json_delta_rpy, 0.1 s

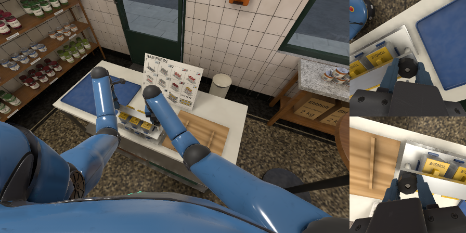R 496 188 1048, 0 0 -100, -19 98 0, 36. L 564 459 1048, 0 1 -100, 78 63 1, 36. Base. Camera 99 13 1744, 54 10 -84, 19 -98 0

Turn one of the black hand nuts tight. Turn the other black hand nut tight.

{"right": {"position": {"x": -0.1, "y": 0.4, "z": 0.0}, "rotation": {"roll": 0.0, "pitch": -0.2, "yaw": -11.5}, "grip": 0.27}, "left": {"rotation": {"roll": 0.0, "pitch": 0.0, "yaw": -9.7}, "grip": 0.27}}
